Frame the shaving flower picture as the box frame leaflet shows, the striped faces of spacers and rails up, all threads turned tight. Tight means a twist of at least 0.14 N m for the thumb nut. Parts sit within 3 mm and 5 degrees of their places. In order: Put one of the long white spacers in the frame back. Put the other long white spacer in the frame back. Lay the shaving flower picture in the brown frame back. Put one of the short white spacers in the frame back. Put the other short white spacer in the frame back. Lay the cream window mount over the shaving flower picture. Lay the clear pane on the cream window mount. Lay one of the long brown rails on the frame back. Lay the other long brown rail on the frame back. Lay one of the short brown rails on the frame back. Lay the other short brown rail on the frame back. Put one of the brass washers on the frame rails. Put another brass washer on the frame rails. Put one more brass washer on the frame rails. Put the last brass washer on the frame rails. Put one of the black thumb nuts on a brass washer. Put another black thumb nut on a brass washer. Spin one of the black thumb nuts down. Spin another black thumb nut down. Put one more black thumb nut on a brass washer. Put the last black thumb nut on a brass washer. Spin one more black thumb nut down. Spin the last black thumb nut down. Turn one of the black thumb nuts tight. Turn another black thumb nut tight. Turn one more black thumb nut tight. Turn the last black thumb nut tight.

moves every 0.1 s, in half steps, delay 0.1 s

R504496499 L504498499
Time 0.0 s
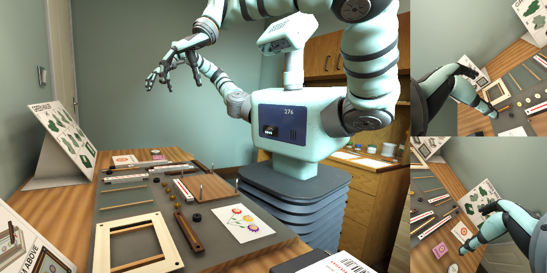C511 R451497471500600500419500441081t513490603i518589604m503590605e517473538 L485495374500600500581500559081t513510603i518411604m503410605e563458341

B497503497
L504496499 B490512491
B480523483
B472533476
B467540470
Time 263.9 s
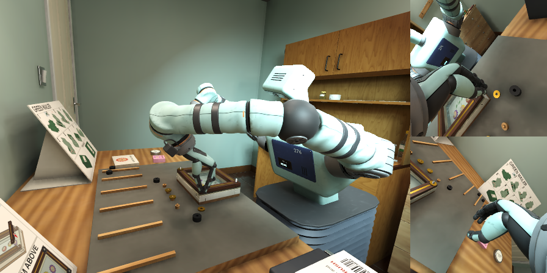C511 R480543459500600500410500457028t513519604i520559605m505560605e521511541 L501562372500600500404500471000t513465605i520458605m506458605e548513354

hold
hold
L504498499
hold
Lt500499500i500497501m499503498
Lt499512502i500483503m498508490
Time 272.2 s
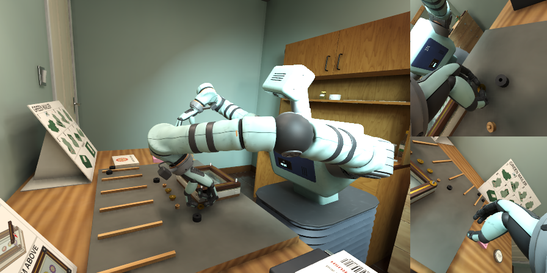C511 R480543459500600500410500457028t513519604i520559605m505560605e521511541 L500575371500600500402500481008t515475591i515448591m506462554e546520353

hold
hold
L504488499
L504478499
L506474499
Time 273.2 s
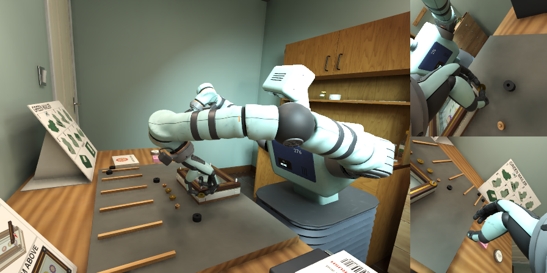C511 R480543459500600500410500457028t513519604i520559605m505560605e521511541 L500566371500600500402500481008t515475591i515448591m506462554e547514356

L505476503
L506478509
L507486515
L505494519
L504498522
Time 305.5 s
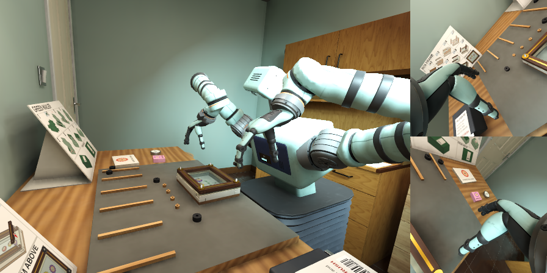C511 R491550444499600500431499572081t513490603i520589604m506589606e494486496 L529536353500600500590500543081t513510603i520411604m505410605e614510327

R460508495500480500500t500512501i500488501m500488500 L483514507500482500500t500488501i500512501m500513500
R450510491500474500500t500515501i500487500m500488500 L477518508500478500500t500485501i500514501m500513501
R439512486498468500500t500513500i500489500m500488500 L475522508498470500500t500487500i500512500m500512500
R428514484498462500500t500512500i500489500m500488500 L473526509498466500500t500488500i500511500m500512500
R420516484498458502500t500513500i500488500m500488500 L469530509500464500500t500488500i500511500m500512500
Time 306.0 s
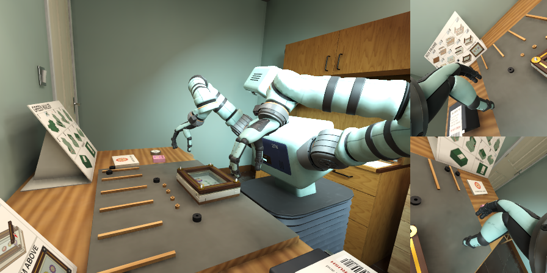C511 R477553440500600500415500553055t513506605i520573605m505574605e491488498 L524542354500600500578500562054t513494605i520428606m505427605e606507327

R413520481498456502500t500506500i500490500m500489500 L467534508500460502500t500497500i500501500m500501500
R411520479498454500500t500504500i500495500m500495500 L465536510498458502500t500493499i500502499m500502499
R409518479498452502500t500499500i500499500m500499500 L463536511500458500500t500498500i500504500m500504500
R409518479498452502500t500504500i500498500m500499500 L465534510500458500500t500496500i500505500m500505500
R409518479498452502500t500501500i500499500 L465534508498458500500i500504500m500504500
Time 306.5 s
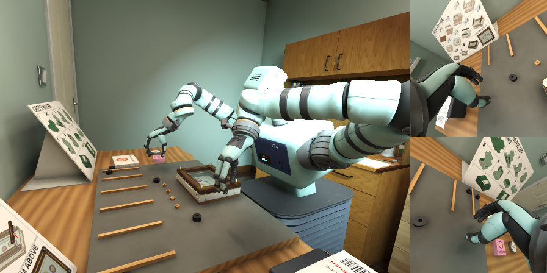C511 R450560434500600501400500508036t513514605i520562605m505563605e484499505 L513554356500600500545500590035t513484604i520437605m505436605e582502331

R411518479498452502500t500502500i500498500 L465534508498458500500t500496500m500501500
R411520479498452500500t500501500i500501500m500499500 L467536510500458500500t500499500m500501500
R415518480498456500500i500501500 L469534509500462502500t500497500i500502500m500502500
R422516481498460502500i500501500 L471530507500464502500t500501500i500501500m500501500
R432514484498462502500 L475526506500468500500i500500501
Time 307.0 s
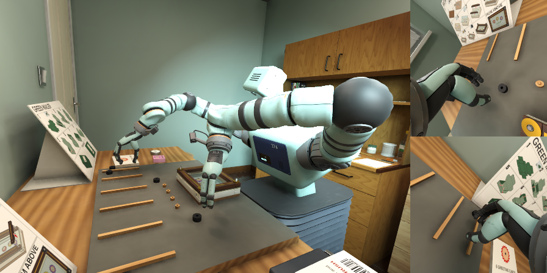C511 R428565428501600501405501470033t513516605i520562605m505562605e479509505 L504563358500600500511500599030t513481605i520439605m505438605e566503336

R443512486498468502500 L477522506500472500500i500499500
R456508490498476502500 L483516505500478500500
R468504493498482500500 L489512504500484502500
R485500495498490500500 L494506503498492502500
hold
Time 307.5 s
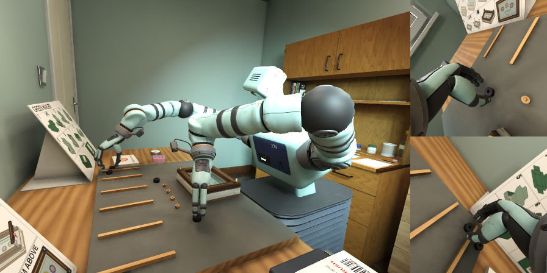C511 R414569425501600501415501447033t513517605i520562605m505562605e476518500 L498569359500600500489500599032t513483604i520438605m505439605e555507341

L502496500500500500500
hold
R502498502
hold
R502502502 L502502500
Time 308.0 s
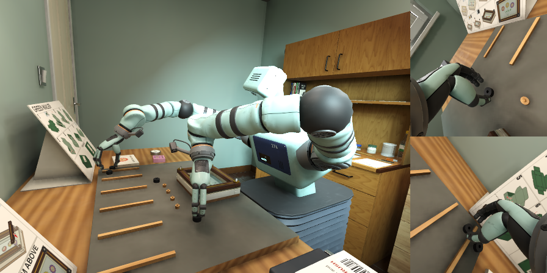C511 R414569425500600500415500447033t513517605i520562605m505562605e476518500 L498569359500600500488500599032t513483604i520438605m505439605e555507342

R502512502 L502512500
R502522502 L502520500
R502524500 L502522502
R504516499t500505500i500495500m500495500 L502516502t500495500i500505500m500505500
R504506501 L502506500
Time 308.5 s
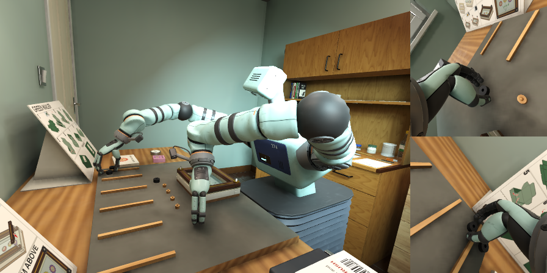C511 R414574425500600500415500447033t513517605i520562605m505562605e475520500 L498574359500600500488500599032t513483604i520438605m505439605e554509341

Rt500505500i500495500m500495500 Lt500495500m500505500
Rt500506500i500494500m500495500 L502498500t500495500i500505500m500505500
Rt500506500i500495500m500495500 Lt500495500i500505500m500505500
Rt500507500i500494500m500495500 Lm500505500
Rt500508499i500494500m500495500 Lt500495500i500505500m500505500
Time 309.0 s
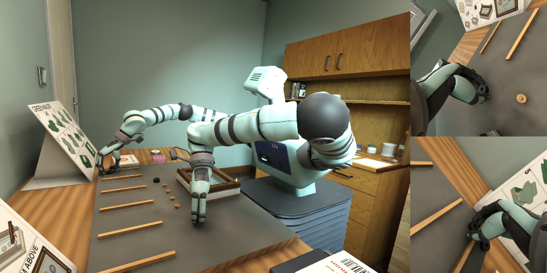C511 R414574425500600500415500447022t513520605i520554606m505553605e475521500 L498574359500600500488500599018t513477605i520446605m505447605e553510341

Rt500510499i500494500m500495500 Lt500499500i500505500m501500500
R500500500t500505499i500497500m500495500 Lt500496499i500501500m500501499
Rt500508498i499498499m500499499 Lt500492498i499502499m500503498
Rt500513497i499496498m500498498 Lt501487496i499503498m499506497
Rt501517496i499495498m500497498 Lt501486496i499504498
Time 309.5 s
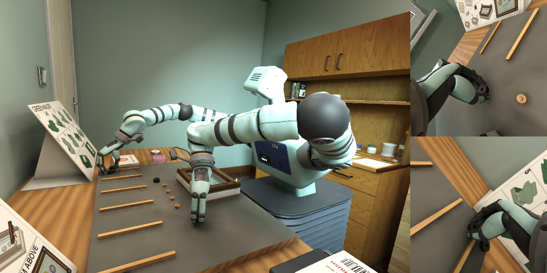C511 R414574425500600500415500447017t513520606i520550606m505550605e475521499 L498574359500600500488500599016t513477605i520448605m505448605e553510341

Rt501517496 Li499505498m500506498
Ri499494498m499495498 Lt501488497
hold
R502496500 L502494500
R502488500m500495498 L502486500
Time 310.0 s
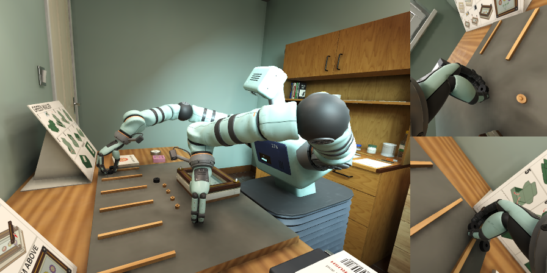C511 R414574425500600500415500447015t513523605i520550606m505550605e475521499 L498574359500600500488500599015t513475605i520448605m506448605e553510341

R502474500 L502474502
R504462501 L502462502
R505466503 L504466501
R502480502
R502494500
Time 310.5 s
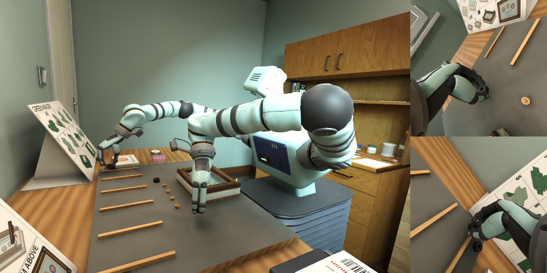C511 R414568425500600500415500447015t513523605i520550606m505550605e476518500 L498568359500600500488500599015t513475605i520448605m506448605e555506342

hold
hold
L502496502
hold
R505496503 L502496502
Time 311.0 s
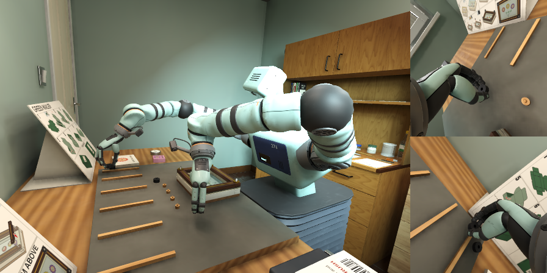C511 R414568425500600500415500447015t513523605i520550606m505550605e476518499 L498568359500600500488500599015t513475605i520448605m506448605e555506342

L502496500
R504496501
hold
hold
R518496501498506500500 L503494504500488500500
R537494502498512500500 L503492508500474500500
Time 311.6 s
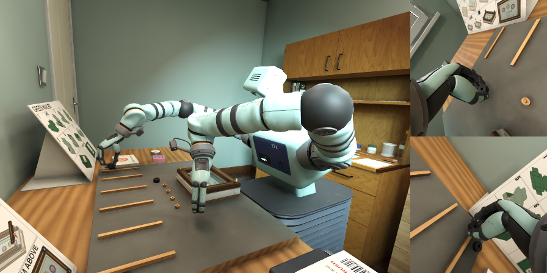C511 R416568425500600500414500449015t513523605i520550606m505550605e476517501 L498567359500600500485500599015t513475605i520448605m506448605e555506343

R558488504500520500500 L504490511500460500500
R578486505502528500500 L504486511500446500500
R598484505502536500500 L504484513500438500500
R613484507500542498500 L502486514500434500500e469500532
R621482505500546498500 L502486514500432500500e473498531
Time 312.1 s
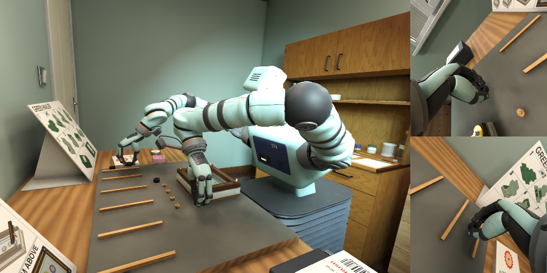C511 R438565426499600499403499475015t513523605i520550606m505550605e480507505 L498565363500600500437500578015t513475605i520448605m506448605e548505349

R623482505502546498500 L502484514500430500500e477498528
R623482505502546498500 L504484513500430500500e481494528
R625482506502546498500 L505484515500432500500e485498521
R625484506502546498500 L503484516500432502500e488504512
R623484505502546498500 L502486514500432500500e492510503
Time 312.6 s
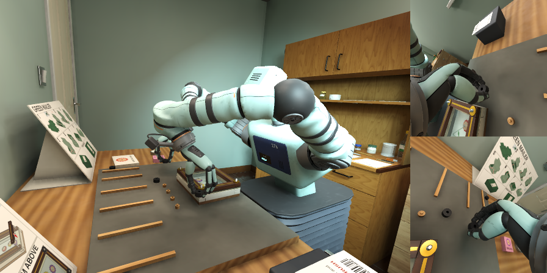C511 R468561428499600499401500515015t513523605i520550606m505550605e485496498 L499561366500600500404500528015t513475605i520448605m506448605e545503355

R623482505502546498500 L504488513500432500500e494518491
R621482505502544498500 L504488513500430500500
R611484505504540497500 L505488515500430500500
R596490505504534497500 L505492515500432500500
R570498504502526498500 L505494515500432500500
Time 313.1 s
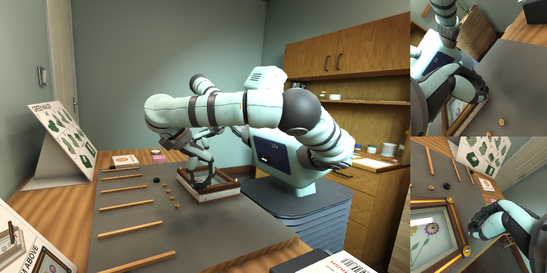C511 R499557429499600500415499552015t513523605i520550606m505550605e494489482 L499558370500600500407500463015t513475605i520448605m506448605e546508350

R545504502502518498500 L503492516500430500500
R525502502 L503494516500430500500
R511498502500502498500 L505494515500430500500e531544458
L505494517500430500500
L503496518500430500500
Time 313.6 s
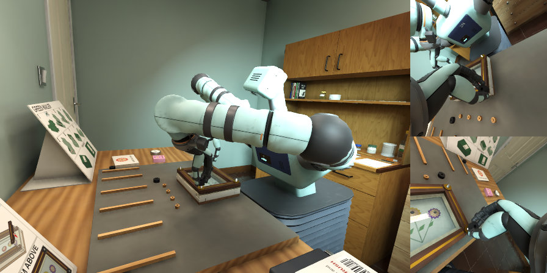C511 R508558429499600500421500561015t513523605i520550606m505550605e496489476 L499557374500600500450500413015t513475605i520448605m506448605e553519337

R500498502 L503498516500430500500
L503498516502430500500
L503498516502432500500
L503500516500438500500
L504502513500452502500
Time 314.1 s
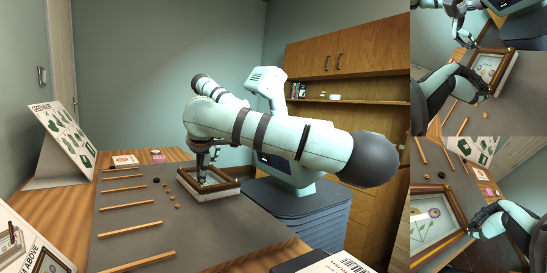C511 R508558429500600500421500561015t513523605i520550606m505550605e496489476 L500557378500600500514500401015t513475605i520448605m506448605e565525328

L504504510500468502500
L501502506500484500500t502488497i499505499m499506498
hold
hold
L502496502
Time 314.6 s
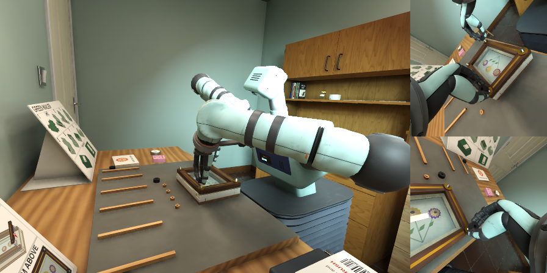C511 R508558429500600500421500561015t513523605i520550606m505550605e496489476 L500558379500600500534500406015t514475605i520447605m505448605e571525326

L502496502500500500500
hold
R500498502
hold
hold
R501498504t501514496i498492497
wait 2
R501502504 L501502506t500489497i499506498
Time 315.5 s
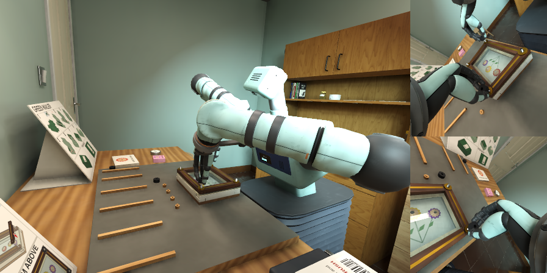C511 R508558429500600500421500561015t513523605i520550605m505550605e496489476 L500558379500600500534500406015t514475605i520447606m505448605e571525326

R501506504 L499508508
R498508502 L499508506
R498506502 L499506504
R501502504 L501502504
R503500506 L503500506
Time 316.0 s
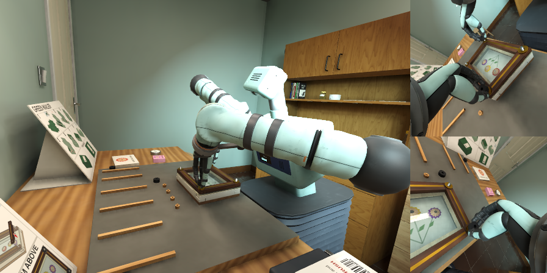C511 R507560429500600500421500561015t513523605i520550605m505550605e495490475 L499561380500600500534500406015t514475605i520448605m505448605e570526326

hold
R504500501 L503500504
L502498502
R500498500 L502498500
L500498502
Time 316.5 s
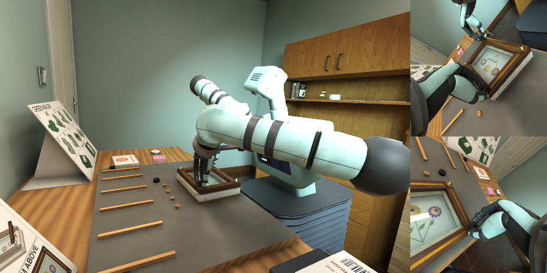C511 R508561429500600500421500561015t513523605i520550605m505550605e495491475 L500561380500600500534500406015t513475605i520448605m505448605e570526326

R498500502 L498500502t499488497
L500500502
R500500502 L503500504
R502500502
hold
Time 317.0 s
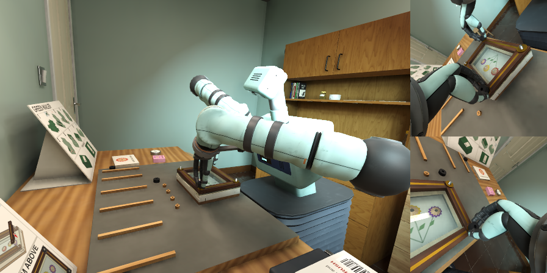C511 R507562429500600500421500561015t512523605i520550605m505550605e495491475 L500562380500600500534500406015t513475605i520448605m505448605e570527326

hold
R502500502 L500498502
R504500499500508500500t502515496m500493497 L500500500498508500500t501487496
R502500500500546500500 L502500500498544498500
R502500500500584498500 L502500502500584498500
R502502500500602498500e473550482 L500500502500602500500i499506498m500507497
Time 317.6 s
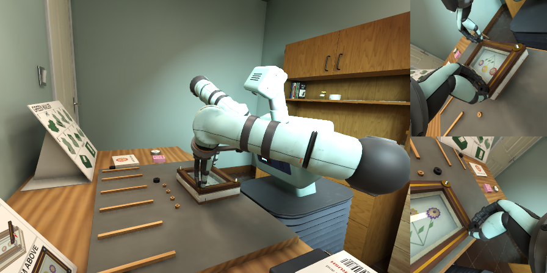C511 R508562429500600500431500573014t512524605i520551606m505551605e495492473 L500562380500600499520499402014t513475605i520448605m505448605e567527327

R500500500500606500500 L500498502500608500500
R500500500500608500500 L500498502500608500500
R502502500500608500500 L502498502500606500500
R500500500500608500500 L502498502500606500500
R500500500500606500500 L500498502498606498500
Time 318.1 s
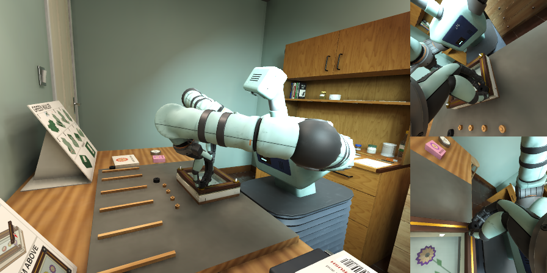C511 R508562429500600500533500594014t512524605i520551606m506552605e482511476 L500562380499600500422500438014t513475605i520448605m504448605e546518344

R500502500500606500500 L500498502498606500500
R498502500500608498500 L502498502498606500500
R498500500500608498500t503513496i498490497m499491496 L502498502498608500500
R498500500500608498500e480572573 L502498502500608500500
R498502500500608498500 L502498502500606498500
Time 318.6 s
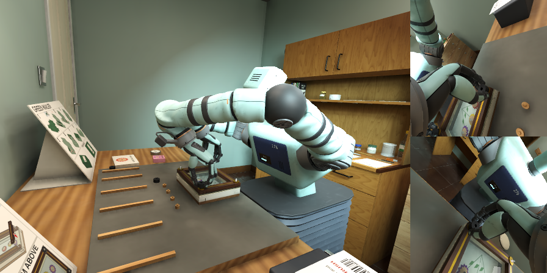C511 R508562429499600500597501523014t512525605i520551606m505552605e473532493 L500562380499600500406499534014t514475605i520448605m504449605e542501360

R498502500500608498500 L502498500498606498500
R498500502500608500500 L502498500498608500500t498487496m501505498
R498500502500600500500t502510498i499492498m500494498 L502498502500600500500t499490498i499505499m500504499
R500500500500562498500t501503499i500497499m500498499 L502498502500560500500t500497500i500502500m500501500
R500500502500522498500t500499500i500501500m500501500 L502498500500520500500t500501500i500499500m499500500
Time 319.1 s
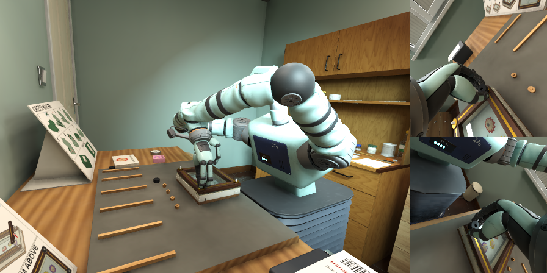C511 R508562429499600500575500434015t513524605i520552606m505551605e473539510 L500562380500600500472500596015t513475605i520447605m505448605e548493360

Rt500499500 L500500500t500502500m500499500
R500500502500494500500t500498500i499502500m500502500 L500500502500492500500t500502499i500498499m500498499
R500500502500456500500t500497500i499502500m500502500 L502498502500454500500t500502500i500497500m500497500
R500500502500416500500t500495500i500507500m500506500 L502498500500416500500t500505500i500494500m500493500
R500498500500398500500t500493500i500511499m500510500 L500498500500398500500t499507500i500492500m500491500
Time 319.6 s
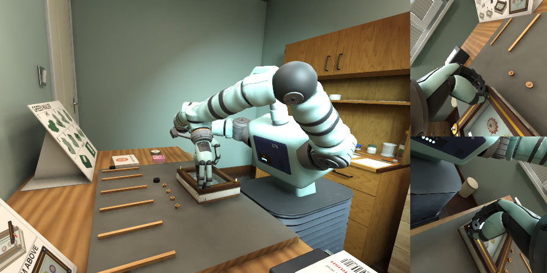C511 R508562429500600500582500442020t513522605i520555606m505555606e473539509 L500562380500600500462500592020t514478605i520445605m504446605e547494361

R502496498500394502500t500495500i500509499m500510499 L502498500500394502500i500494500m501493500
R506496499500394502500i500504499m500505499 L504496499500396502500t499503500e478548481
R506496499500394502500i500499500m501500500 L504496499500396500500
R504496499498394502500m500498500 L504498499500396500500
R504496499498394502500 L504498499500396500500
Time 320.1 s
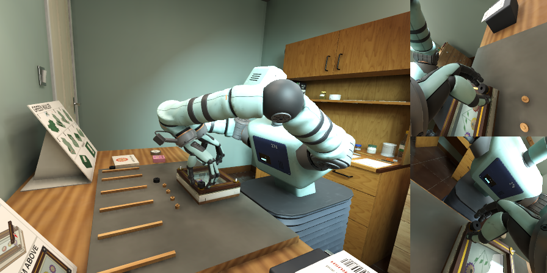C511 R507562429500600500589500546035t513516605i520563605m505564605e476524484 L499562380500600500400500507034t513484605i520438605m505438605e542507355

R504496501500394502500 L504500501500396500500
R502496502500394502500 L504500501500394500500
R502498500500394500500 L504498501500394502500
R502498502500394500500 L502498502500394502500
R502496502498394500500 L502498502500394502500
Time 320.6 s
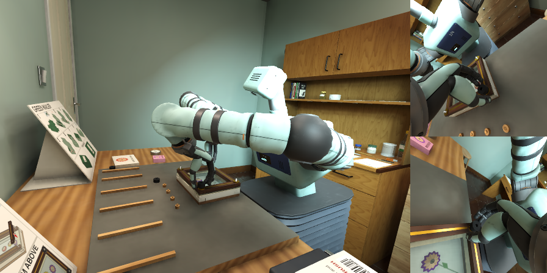C511 R508562429500600500517500598034t513516605i520562606m505563605e486506473 L500562380500600499433500426034t513484605i520438605m505438605e550521340

R503496504500394500500 L502498502500396502500
R501496504500394500500 L501496504500396502500
R500498502500402500500 L501496506500402502500
R502498502500440500500 L501496506502440502500
L501496504502480502500
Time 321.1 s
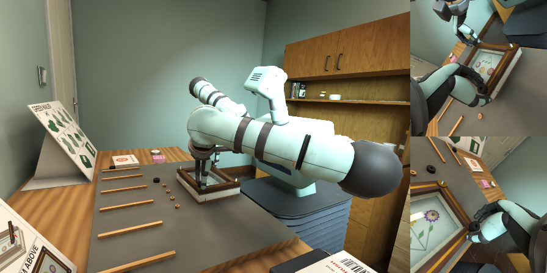C511 R508562429500600500423500564034t513516605i520562606m505563605e495491474 L500562379500600499530499405034t513484605i520438605m505438605e570528326

hold
hold
hold
R503496504
hold
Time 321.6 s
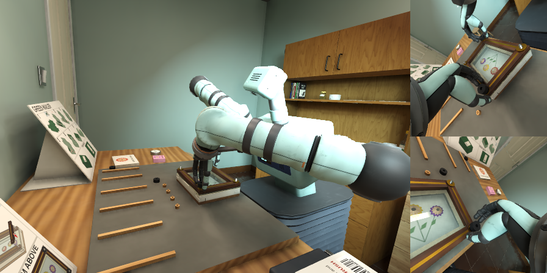C511 R508562429500600500421500562034t513516605i520562606m505563605e495491474 L500562379500600500534500406034t513484605i520438605m505438605e570529326

R501496504
hold
hold
Rt500503500i500496500m500498500 L501498504t500495500i500502500m500503500
Rt500506500i500494500m500496500 Lt500493500i500504500m500505500
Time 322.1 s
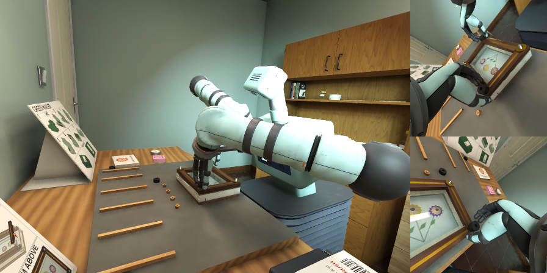C511 R508562429500600500421500562033t513516605i520562606m505562605e495491474 L500562380500600500534500406033t513483605i520438605m505438605e570529326

R502498502498498500500i500494500m500496501
Rt500505500i500494500m500496501 L500496502498498500500t500494499i500504500m500505500
R501498504500500500500t500505500i500494500m500495500 Lt500495500i500504500m500505500
Rt500505500i500494500m500494500 L500498502500500500500t500496500i500504500m500505500
Rt500505500i500494500m500494500 Lt500501500i500504500m500505500
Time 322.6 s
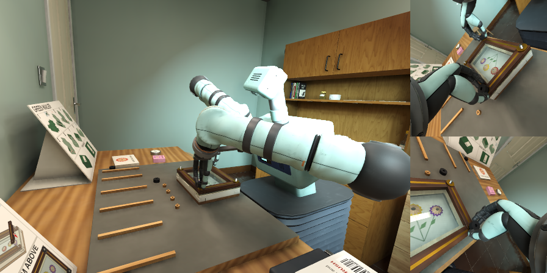C511 R508562429500600500421500561019t513523605i520554606m505556606e495491474 L500562380500600499535500406019t513476605i520444605m505445605e570528326

Rt500500499i500499500m500494500 Li500504500m500505500
Ri500499499 Li500504501m500500499
R502498502500508500500t500507498i499495498m500498498 L503496504500508500500i499505500m500499499
R502498502500546500500t501513497i499492498m500497498e491522483 L502498502500546500500t500495499i499501499m500502499
R502498502500584500500 L502498500500584500500t501490498i499502499m500505499
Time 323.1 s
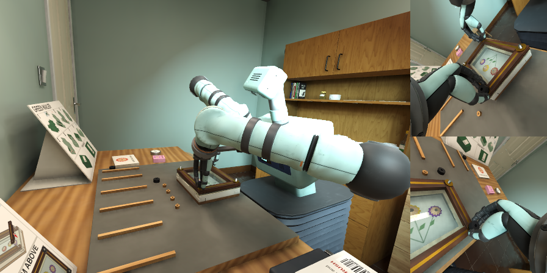C511 R508562429500600500426500567016t513524604i520552606m505552606e495491474 L500562380500600500527500404018t513478605i520448606m505446605e569529326

R500498502500602498500m500496498 L500498502500602500500t501489497i499503498m500507498
R500498502500606500500t502512497i498492498m500495498 L501498504498606500500i499506498m500507498
R501498504500606500500t503513496i498492497m500494497 L503496504498606500500t500490497i499507498m500508497
R501498504500604500500t503514496i498492497 L503496504500606500500
R500498502500604500500e449586531 L501498504500606500500t499491498i499505499m499507498
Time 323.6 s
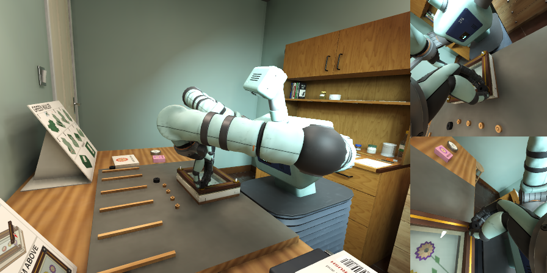C511 R508562429500600500514500599014t512525604i521551606m505552605e488503472 L500562380500600500436500423015t514475604i520447605m506447605e552524337

R502498502500604500500 L502496502498606500500t499492498i499504499m499506498
R500498502500606500500t504513496 L502496502498606500500t499491498
R500498502498606500500 L503498504500606500500t499489497i499506498m500507497
R502498502498606500500 L502498502500606500500
R502498502500606498500e481560576 L502498502498606500500
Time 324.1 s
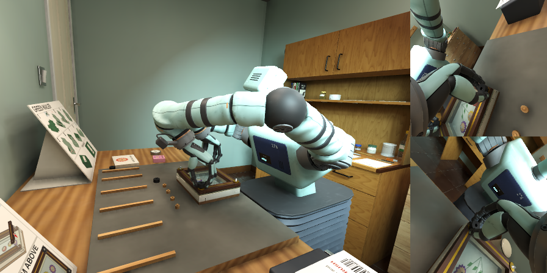C511 R508562429499600500591501541014t512525604i521552606m505553605e475527485 L500562380500600500401500513015t514475604i520447605m505448605e542507355

R500498502500604498500 L502498502498608500500
R500498502500606500500 L502498502500608500500
R502498502498606500500 L502496502500606500500
R502498502498598500500t503510498i498493498m500495498 L502496502500598500500t499492498i500504499m500505498
R502496502498560500500t501503499i499498499m500498499 L502498502500560500500t500497499i500501499m500502499
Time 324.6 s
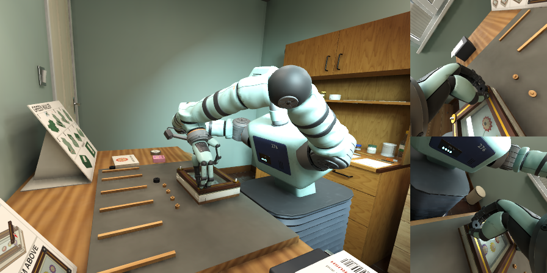C511 R508562429500600500583500444014t512526604i521552606m505553605e473539506 L500562380500600499459501591015t513475604i520447605m505448605e546495361

R502496500498520500500t500499500i500501500m500501500 L502498502500520500500t500501500i500499500m500499500
Rt500499500i500501500 Lt500501500i500499500
R502498502500492500500t500498500i500502500m500502500 L502498500500492500500t500502500i500498500m500498500
R502498502500454502500t500498500i500502500m500502500 L502496500500454502500t500502500i500498500m500498500
R502498500500414502500t500495500i500507500m500506500 L502498500500414502500t500506500i500494500m500493500
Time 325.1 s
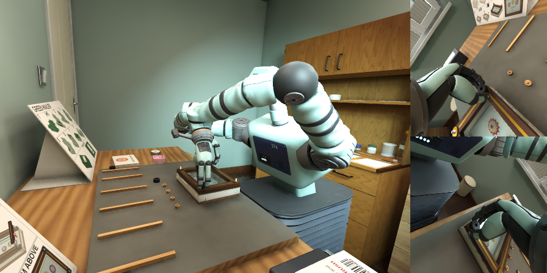C511 R508562430500600500577500436019t512523604i521554606m505555605e473540511 L500562380500600499469501595019t513477604i520445605m505446605e548494360

R502498498500398500500t500493500i500509499m500509499 L502500500502398500500t500507500i500493500m500492500
R504498497500394500500t501494500i499507499 L502498500500396500500
R504496499498394502500m500503500 L504496499500396500500t499503500
R504494501498394502500 L504496501500396502500e489556463
R504496499500394502500 L504498501500396502500i500499500
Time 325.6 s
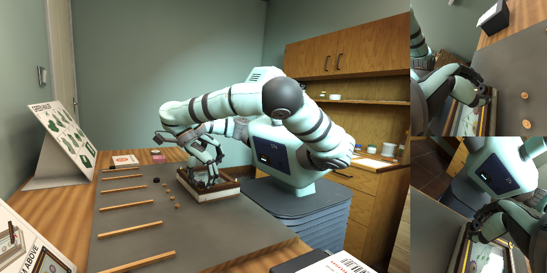C511 R507562430500600500593500537034t513516604i520563605m505564605e475528488 L499562380500600500402500518034t513484605i520438605m505438605e542505358

R504498499500394502500 L504500499500394500500
R504498499498394502500 L504498499500394500500
R502496500498394502500 L504498499500396500500
R502496502500394500500 L502498502500396502500
R503496504500394500500 L502498502500396502500
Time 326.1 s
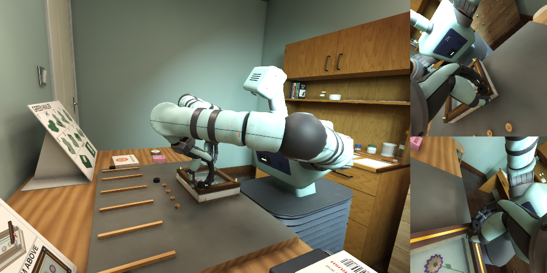C511 R508562429500600500517500598034t513516604i520563605m505563605e486506473 L500562380500600499433499426035t512484605i520437605m505437605e549523340

R502496502498394500500 L502498502500394502500
R502496502500394500500 L501498504500394502500e568530449
R503496504500394500500 L501496504500394502500
R503498504498402500500 L501496504502402502500
R501498504498440500500 L501496506503440504500
